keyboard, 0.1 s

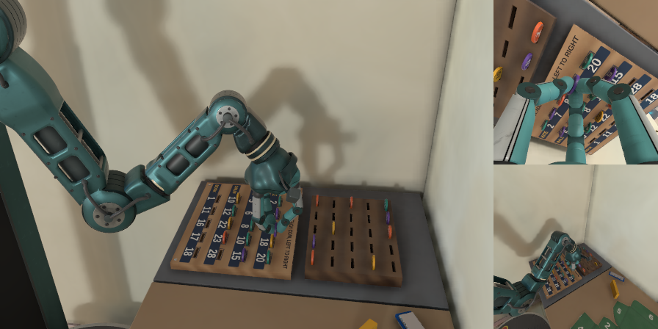R 31 547 736, 2 100 0, -99 2 17, 1, tips 0 -11 152, 7 4 150, -6 4 150. Base. Camera 628, -2 49 87, 100 4 0

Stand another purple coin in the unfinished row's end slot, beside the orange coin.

> a23 f1 s1 x1
